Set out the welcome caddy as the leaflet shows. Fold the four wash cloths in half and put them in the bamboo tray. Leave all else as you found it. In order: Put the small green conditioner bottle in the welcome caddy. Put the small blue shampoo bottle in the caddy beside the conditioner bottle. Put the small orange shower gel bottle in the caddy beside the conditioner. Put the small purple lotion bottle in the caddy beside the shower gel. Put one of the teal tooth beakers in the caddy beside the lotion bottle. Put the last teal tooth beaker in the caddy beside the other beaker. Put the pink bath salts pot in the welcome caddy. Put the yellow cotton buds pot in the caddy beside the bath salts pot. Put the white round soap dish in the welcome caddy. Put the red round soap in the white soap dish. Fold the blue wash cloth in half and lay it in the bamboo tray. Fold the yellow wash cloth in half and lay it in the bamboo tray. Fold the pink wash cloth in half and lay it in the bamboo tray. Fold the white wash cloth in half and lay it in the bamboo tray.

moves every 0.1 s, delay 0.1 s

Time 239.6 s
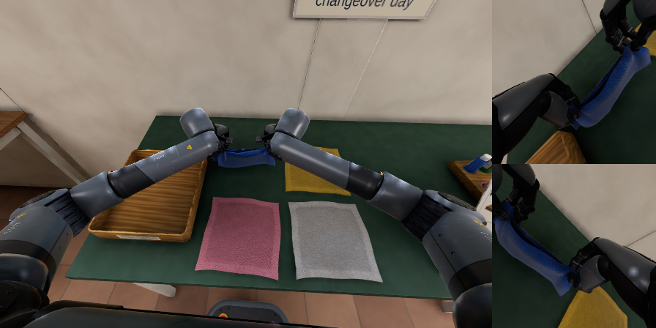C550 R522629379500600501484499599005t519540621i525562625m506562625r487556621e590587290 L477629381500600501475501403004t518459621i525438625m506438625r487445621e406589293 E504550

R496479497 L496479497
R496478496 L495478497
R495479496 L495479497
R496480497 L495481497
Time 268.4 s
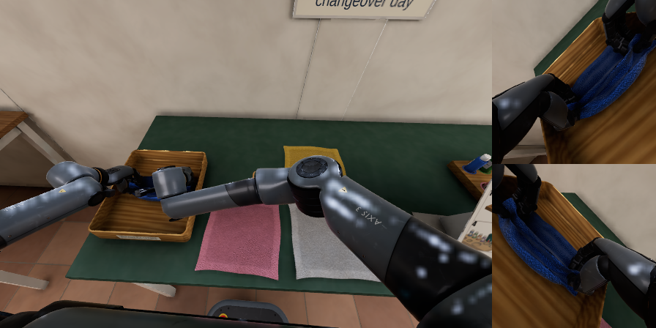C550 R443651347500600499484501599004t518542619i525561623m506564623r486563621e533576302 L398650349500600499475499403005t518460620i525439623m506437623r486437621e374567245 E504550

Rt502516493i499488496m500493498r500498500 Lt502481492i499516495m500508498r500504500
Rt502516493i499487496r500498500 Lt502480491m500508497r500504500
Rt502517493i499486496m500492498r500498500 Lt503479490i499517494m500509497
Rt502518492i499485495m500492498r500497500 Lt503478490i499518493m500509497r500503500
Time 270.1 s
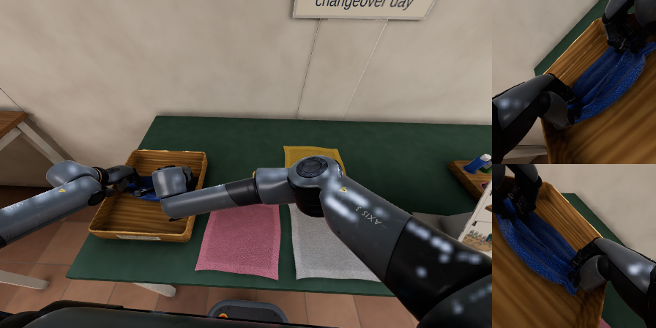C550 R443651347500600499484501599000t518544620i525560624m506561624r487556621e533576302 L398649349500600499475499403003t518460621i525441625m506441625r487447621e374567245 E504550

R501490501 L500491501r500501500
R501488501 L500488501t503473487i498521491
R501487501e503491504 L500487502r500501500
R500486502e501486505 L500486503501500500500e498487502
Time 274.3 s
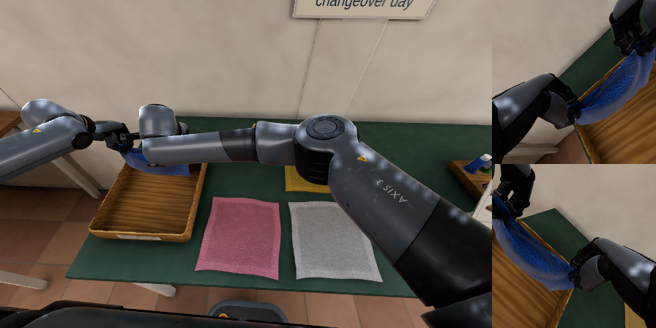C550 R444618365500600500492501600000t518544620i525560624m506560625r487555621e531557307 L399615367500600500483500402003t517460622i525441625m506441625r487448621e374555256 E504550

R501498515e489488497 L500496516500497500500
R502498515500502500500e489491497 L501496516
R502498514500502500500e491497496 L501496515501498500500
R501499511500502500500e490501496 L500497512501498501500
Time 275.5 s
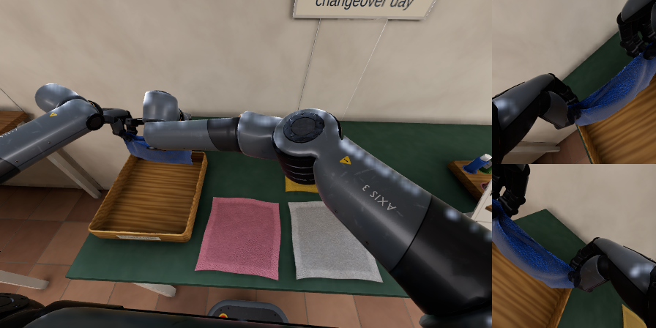C550 R445617376500600500497500600000t518544620i525560624m506560625r487555621e523553304 L400613378500600500488500401003t517460622i525441625m506441625r487448621e377563266 E504550

hold
hold
hold
hold
hold
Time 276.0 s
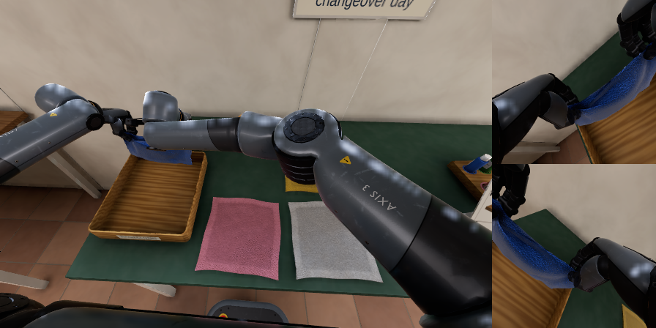C550 R445617376500600500497500600000t518544620i525560624m506560625r487555621e523553304 L400613378500600500488500401003t517460622i525441625m506441625r487448621e377563266 E504550

hold
hold
R501500500 L500501500
R502501501 L500502501
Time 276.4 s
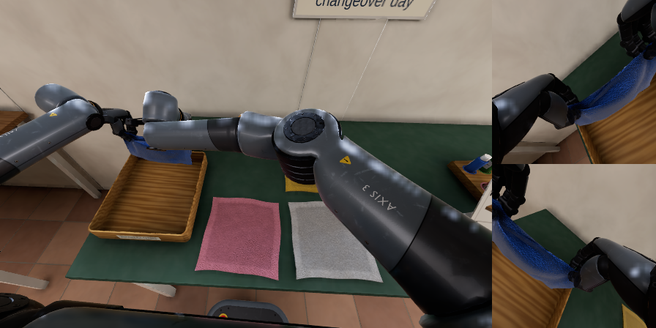C550 R445617376500600500497500600000t518544620i525560624m506560625r487555621e523553304 L400613378500600500488500401003t517460622i525441625m506441625r487448621e377563266 E504550

R502501502 L500503501
R502501503 L501504501
R502502502 L501505501
R502503502 L501505501
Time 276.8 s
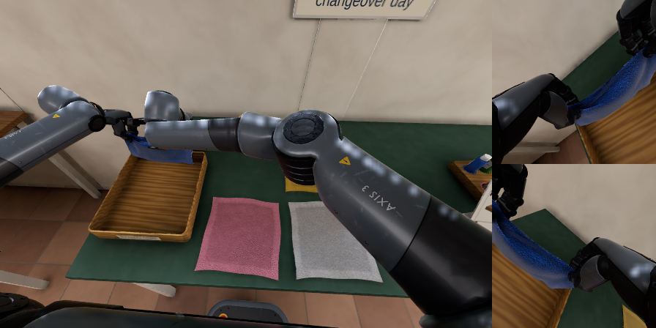C550 R445617377500600500497500600000t518544620i525560624m506560625r487555621e523553304 L400614379500600500488500401003t517460622i525441625m506441625r487448621e377564266 E504550

R501503503501499500500 L501506501
R501504503 L501507502
R501506502502498500500 L502508502
R500507501502498500500 L502509502
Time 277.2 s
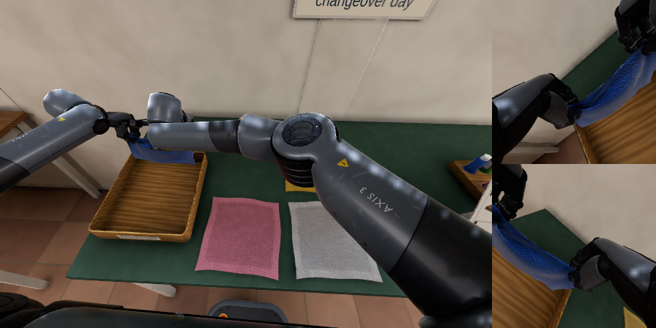C550 R446619378500600501496499600000t518544620i525560624m506560625r487555621e523554303 L400617379500600500488500401003t517460622i525441625m506441625r487448621e378566267 E504550

R500507500501498500500 L501510502500499500500
R500507499501498500500 L500510502501499500500
R500507497r500499500 L500509502502499500500i498521491
R500507497 L500509502502499500500
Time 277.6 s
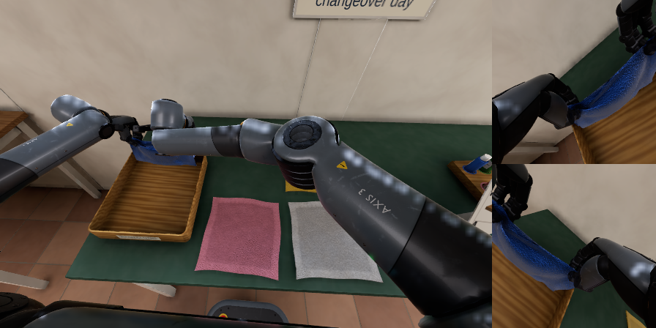C550 R446622378500600503493497600000t518544620i525560624m506560625r487555621e524556304 L401622380500600501489501401003t517460622i525441625m506441625r487448621e378568267 E504550

R500508496501499500500 L500510501
R500508495 L500510499501499500500t504472487
R500507496 L500509498502499500500
R500507497 L500509496r500501500
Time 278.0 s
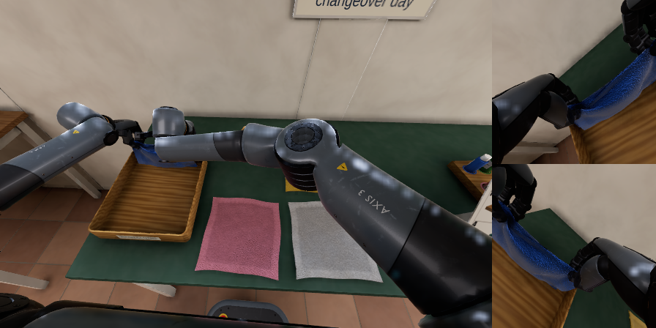C550 R446626377500600504492496600000t518544620i525560624m506560625r487554621e525558304 L401626380500600503491503400003t517460622i525441625m506441626r487448621e379571266 E504550

R500507496501499500500 L500509495i498522491
R500507497 L500509495501499500500t504472486m500513494
R501507500 L500508495
R501507501 L500508496r500501500
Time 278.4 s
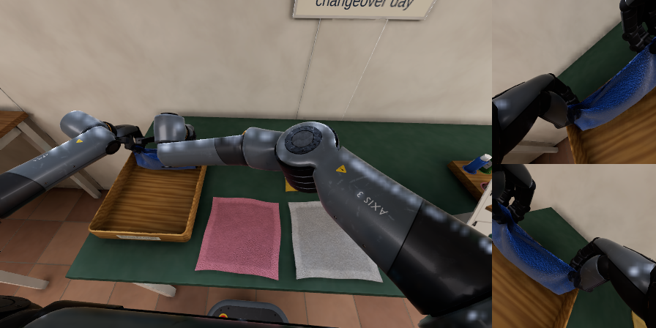C550 R445629376500600505491495599000t518544620i525560624m506560625r487554621e525559304 L400630379500600505492505400003t517460622i525441625m506441626r487449621e379572265 E504550

R500507502 L500509497
R500507503 L500510499i498522490
R501507503 L500509501
R501507502 L500509503
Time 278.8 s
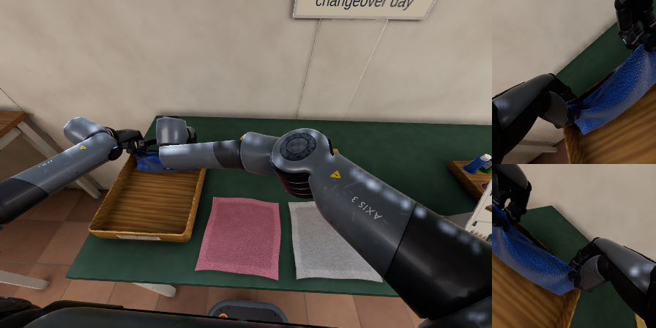C550 R446632377500600505491495599000t518544620i525560624m506560625r487554621e523562302 L401634378500600505492505400003t517460622i525441625m506441626r487449621e379575264 E504550

R501507500 L500509503
R501505498 L500508502
R500504496e503497500 L500506500501500500500
R500503495 L500506497
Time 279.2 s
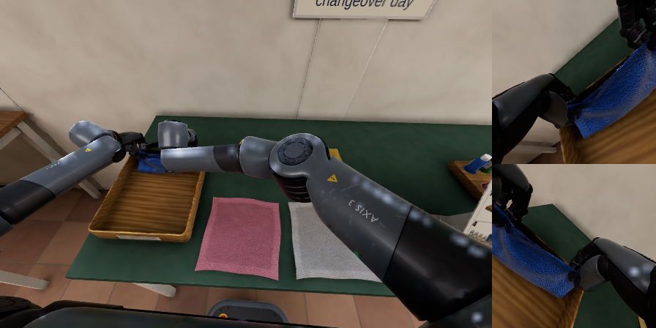C550 R446635376500600505491495599000t518544620i525560624m506560625r487554621e523563302 L400637379500600505492505400003t517460622i525441625m506441626r487449621e380577265 E504550

R500502494 L500505494
R500502492 L499503492
R501503492 L499503492
R500502493 L500503493
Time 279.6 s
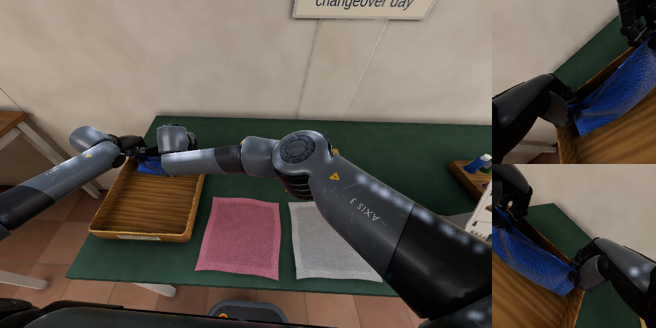C550 R445636373500600505491495599000t518544620i525560624m506560625r487554621e524562303 L400639377500600505492505400003t517460622i525441625m506441626r487449621e380577263 E504550

R500502495 L500502493
R500501496 L499502493
R501501496 L499502494
R500501496 L500502495
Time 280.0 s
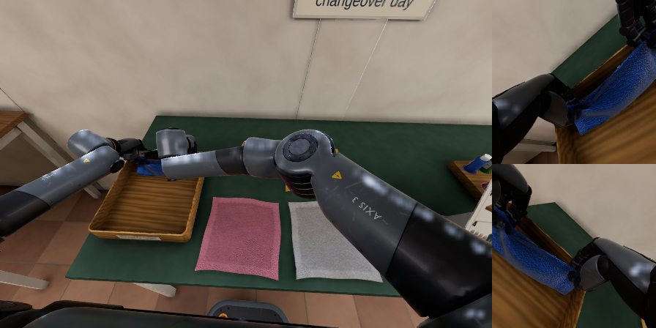C550 R445637371500600505491495599000t518544620i525560624m506560625r487554621e526562303 L400641373500600505492505400003t517460622i525441625m506441626r487449621e379577260 E504550

R500501497 L500501497
R500501497 L500501497
hold
hold
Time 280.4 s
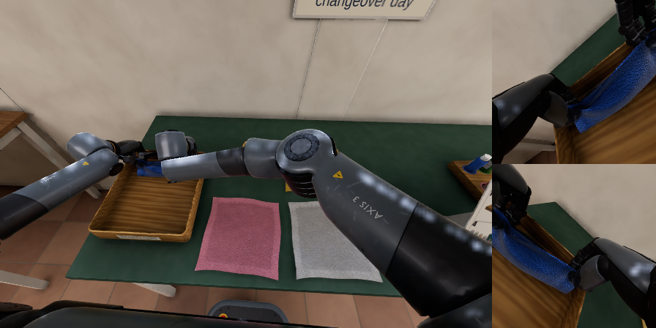C550 R445637370500600505491495599000t518544620i525560624m506560625r487554621e526563304 L400641372500600505492505400003t517460622i525441625m506441626r487449621e378576259 E504550

hold
R501499498t502517493i499485495m500491497 L500499498t504474488i498520492m500512495
R500499496t501513495i499487496m500492497 L500499496t502486494i499512495m500507496r500496500
R500499495t501507498i499491497m500494498r500502500 L500499495t500502500i500501498m500499498r499490500
R500500495t500497501i500496499m500498499r500505500 L499499495t500505501i500500499m500500498r499492500
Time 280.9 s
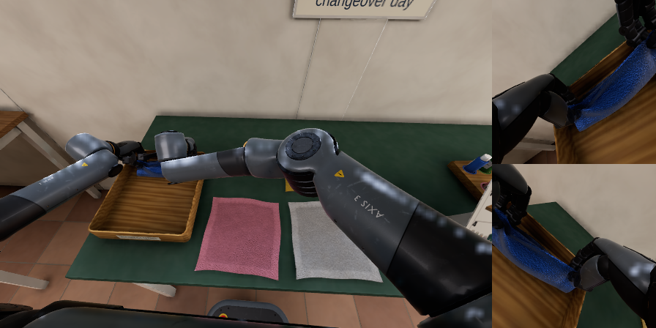C550 R445637369500600505491495599000t518544621i525560625m506560625r487554621e526562304 L400641371500600505492505400004t517461622i525441625m506440626r487447621e378576258 E504550

R500500495t499486502i500505499m500505499r499507499 L499499495t500511502i501494500m500495499r499490500
R500500495t499489502i500501499m500501499 L500499495t500508501i500497500m500498500r500496500
R500500495t499485502i501507500m500506500r499509500 L501499495t500512500i501492499m500493500r499492500
R500500495t500494501i500503501m500502500r500505500 L501499495t500502500i500498500m500499500r500498500e498495498
